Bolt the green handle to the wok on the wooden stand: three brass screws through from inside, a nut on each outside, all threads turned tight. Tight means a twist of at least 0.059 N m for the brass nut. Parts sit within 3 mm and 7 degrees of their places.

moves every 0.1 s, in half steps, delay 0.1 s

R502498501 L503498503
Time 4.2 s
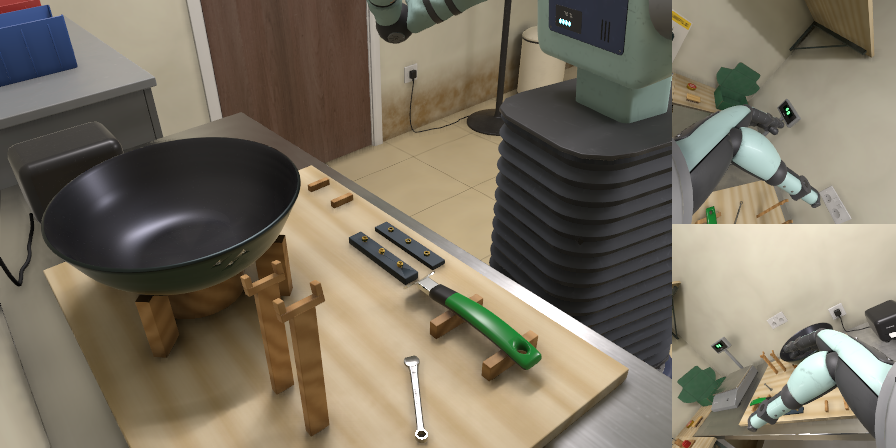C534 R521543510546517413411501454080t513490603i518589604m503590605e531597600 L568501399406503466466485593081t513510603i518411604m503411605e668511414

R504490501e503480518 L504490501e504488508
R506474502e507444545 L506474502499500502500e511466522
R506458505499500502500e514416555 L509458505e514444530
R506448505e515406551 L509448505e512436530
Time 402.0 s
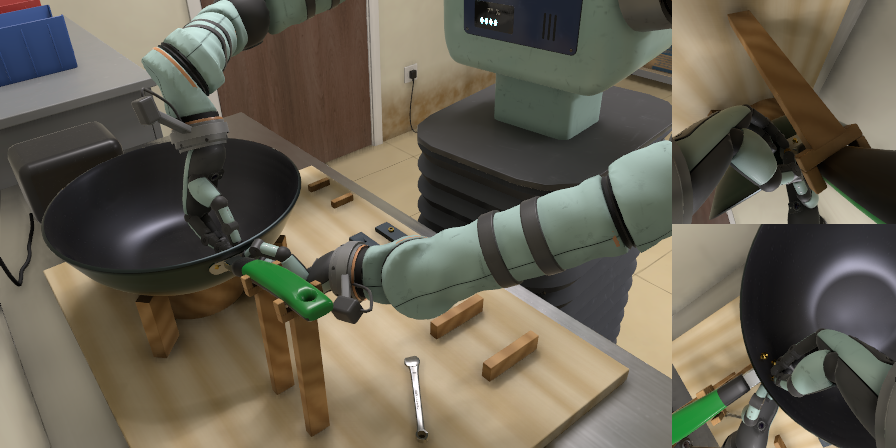C534 R465595386556546431452586519000t509538602i518544604m503548604e461558485 L467597383415456527537412470001t514473591i516455592m505464562e577560357

L500498500454484550500m500499498
L501498498444478560500t500494499i500503498m500500498
L500498497441474561500t499494498i500504497m500500497
L500498497439472557500i501505497
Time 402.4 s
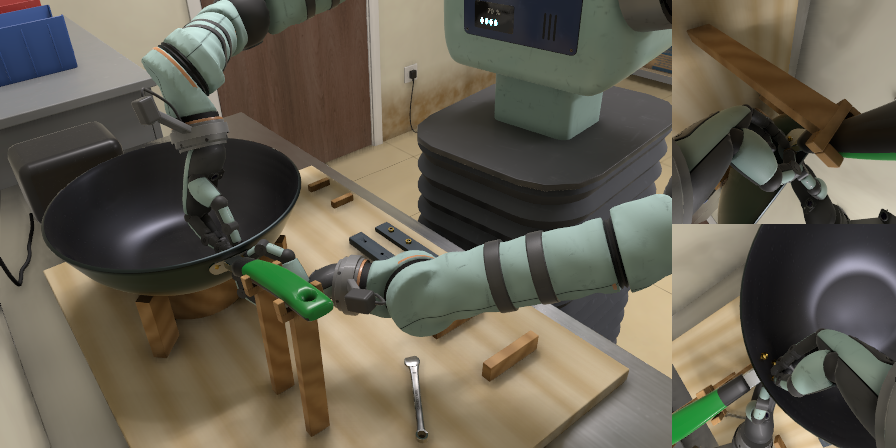C534 R465595386556546431452586519000t509538602i518544604m503548604e461558486 L467597383428440535564423500000t515471590i516454592m505463561e581577363

L500498500445474549500i501506497m500500498
L502500501467484530500t499494497i501507497
Lt499493496i501507496m500500499
Lt499492496m500500499
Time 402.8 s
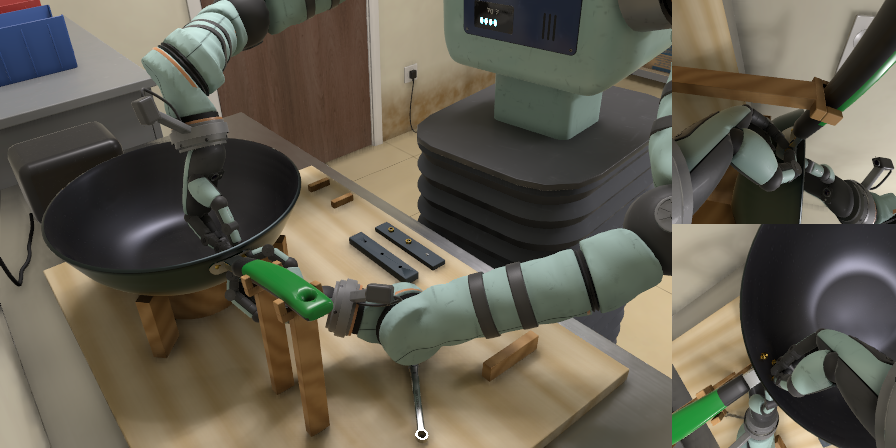C534 R465595386556546431452586519000t509538602i518544604m503548604e461558485 L467597383443433548582455535000t516472591i516455592m505463558e579589372

Lt499491495i502508495m500500499
hold
L503496502t499494497i501505497
Lt499500500i498501500
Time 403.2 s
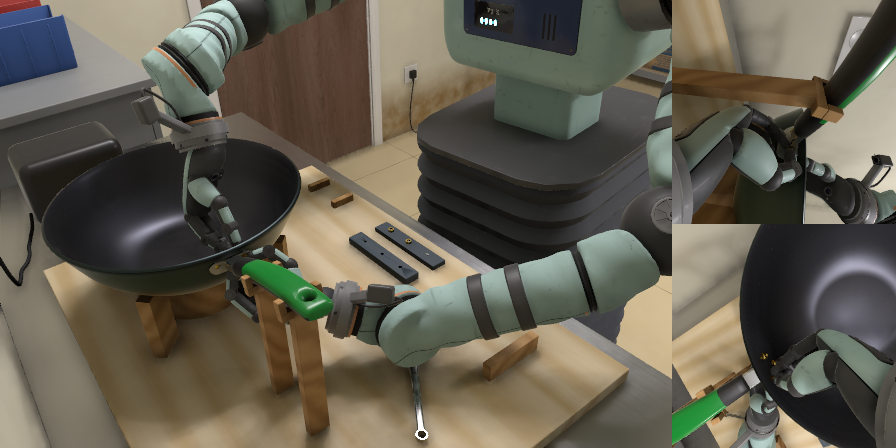C534 R465595386556546431452586519000t509538602i518544604m503548604e461558485 L467598383443433548582455536000t517471591i518455592m505463557e579590373

L504492501t500501500i498499500
Lt500503500i499498500
L503494502512504491500t500504500i499497500
L504494501536516470500t500504500i499497500
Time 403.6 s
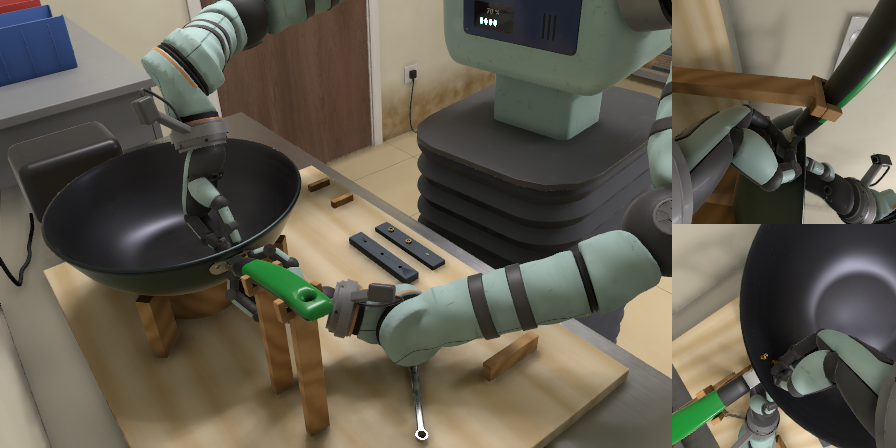C534 R465595386556546431452586519000t509538602i518544604m503548604e461558486 L467597383443433548582456536001t516472591i516454591m505463557e579590373

L504496501554524453500i499496500
L506496502560526445500
L505494504559524442500t499500500i500497500m500500502
L503494502556524440500t499499500
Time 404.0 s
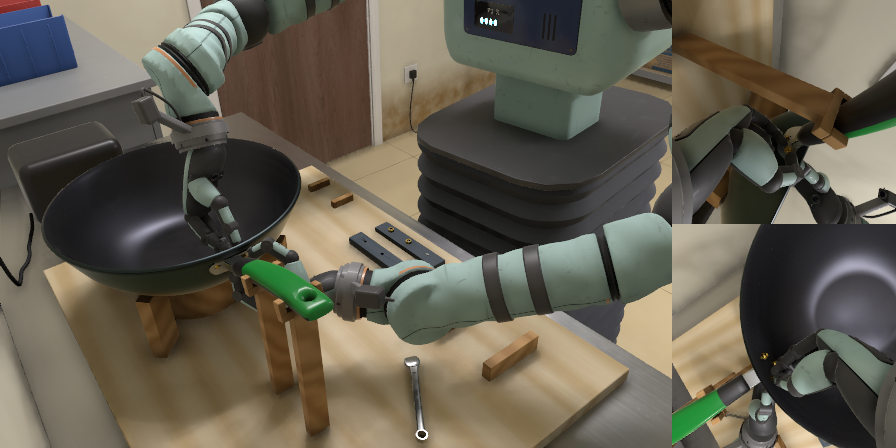C534 R465595386556546431452586519000t510538602i518544604m503548604e461558485 L467597384426441532562421496007t516476591i515449591m505463557e581574361

L503494500543518450500
L502494497519508475500i500498500m500500502
Li500499500m500500502
Lm500500503
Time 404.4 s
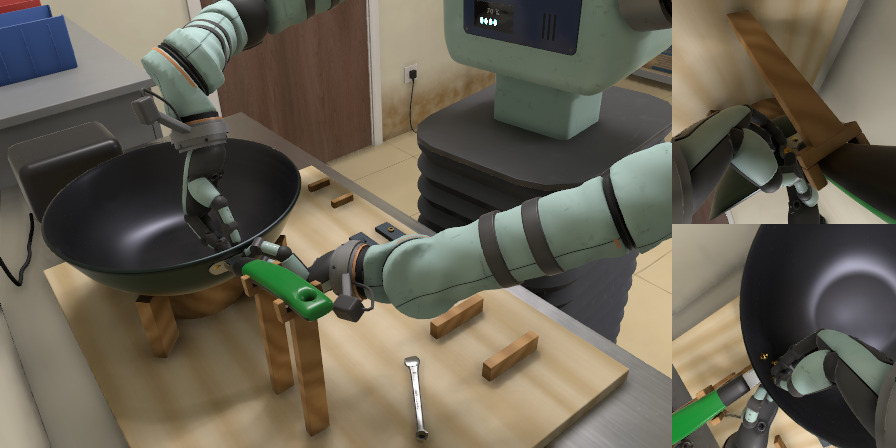C534 R465595386556546431452586519000t509538602i518544604m503548604e461558485 L467597383414456527536412470007t515475591i515448591m505464559e577559357

L503496500
L503496500500500500500
hold
hold
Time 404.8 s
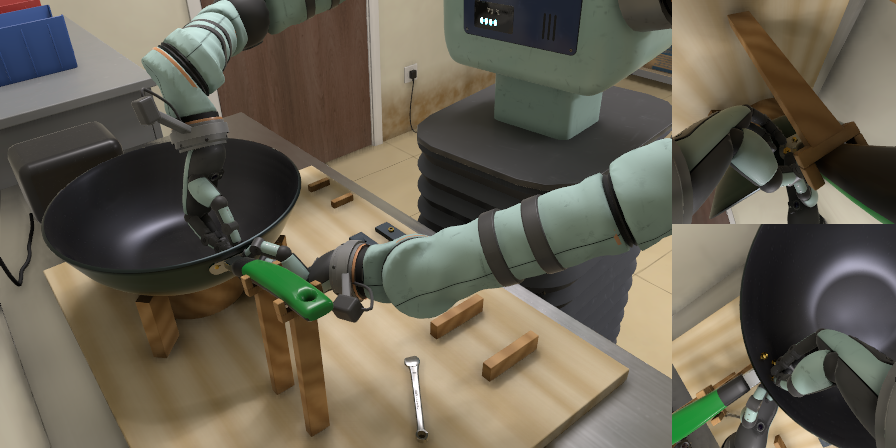C534 R465595386556546431452586519000t510538602i518544604m503548604e461558485 L467597383414456527536412470007t515475591i515447591m505464562e577558357

Lt500499500
L502498501t499495500i500505500
L502500501
hold
Lt500502500i501505500
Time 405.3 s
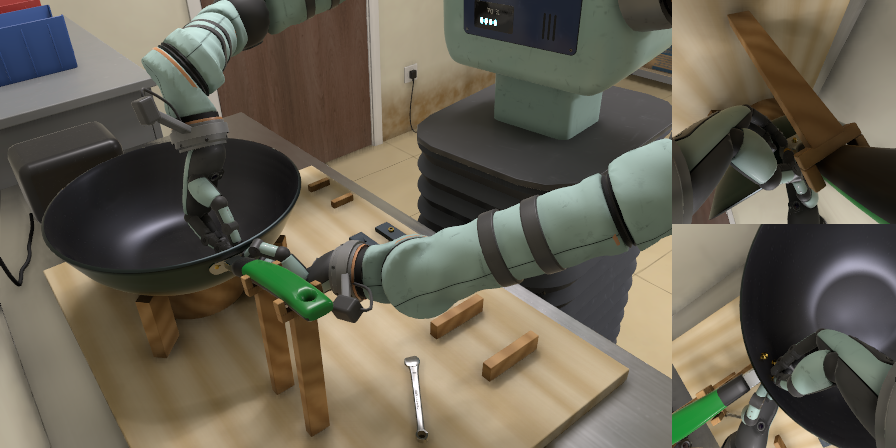C534 R465595386556546431452586519000t510538602i518544604m503548604e461558485 L467597383414456527536412470002t514471591i515451592m505464562e576558357

Li500505500
Li500505500
L500498503489496514500t500498499i500501499
L499498502465488539500t501495498i501503498m500500499
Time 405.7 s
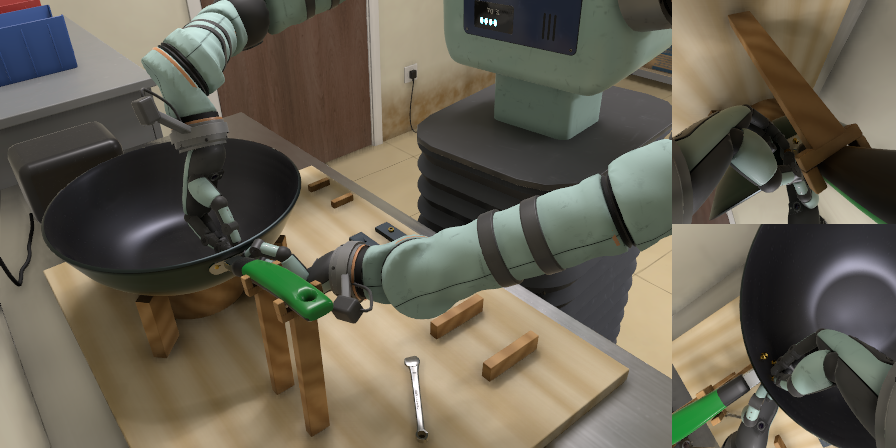C534 R465595386556546431452586519000t510538602i518544604m503548604e461558485 L467597383415455527537412471001t515473591i516455592m505464562e576559357

L500496500447480555500t500494498
L501498498442476559500m500500498
L500498497441474558500i500505498m500500498e501594558
L500498497439472557500t500494498i501506497m500500498
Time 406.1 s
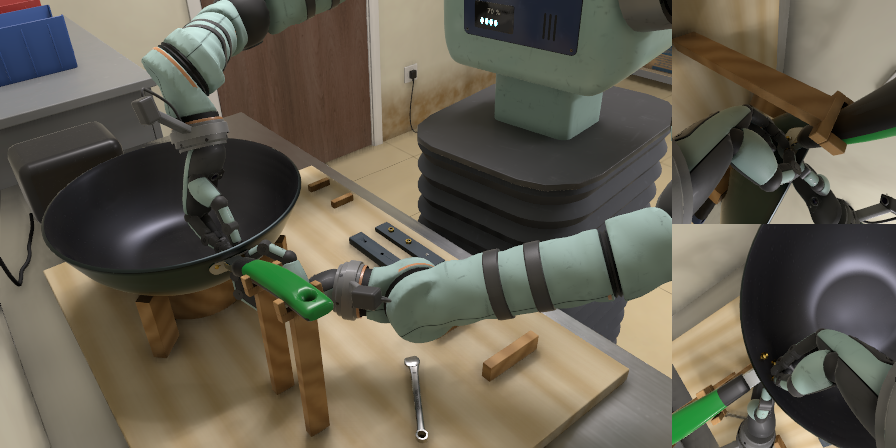C534 R465595386556546431452586519000t509538602i518544604m503548604e461558485 L467597383435436540574435516000t515471590i516454592m505463560e581584367

L501498498453478542500i501507496
L502498501477488520500t500493497m500500499
Li502508496m500500499
Lt500492496i502508495m500500498
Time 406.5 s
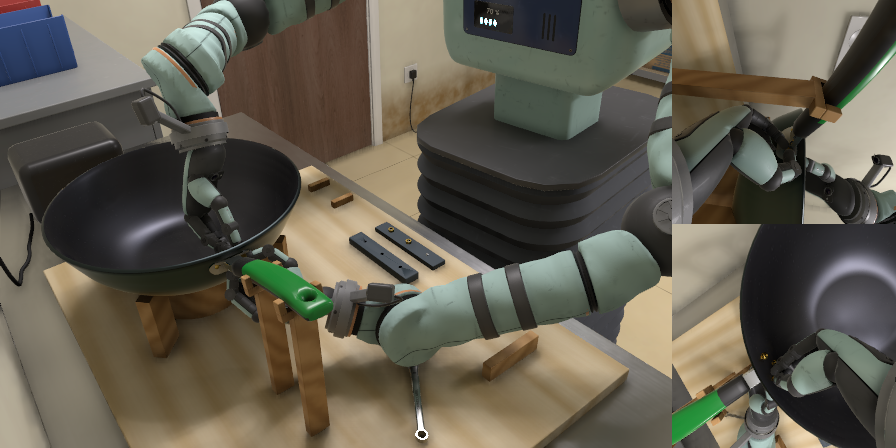C534 R465595386556546431452586519000t509538602i518544604m503548604e461558485 L467597383443434548582456537000t516471591i516455592m505463559e579590373

Lt499491496i501509495
Lt500490495
Lt500492497
L503492500t502498499i501502499
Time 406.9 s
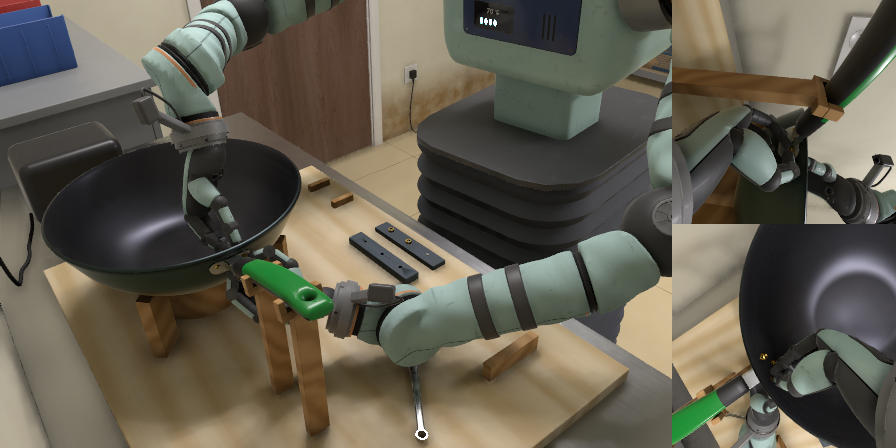C534 R465594386556546431452586519000t510538602i518544604m503548604e461558485 L467597383443433548582456537000t514471590i517455592m505463557e579590373

Lt502501500i503500500m500500501
L503492502t502502500i503499500
L504492501505502496500t501503500i502498500
L504492501526512479500t501504500i502497500
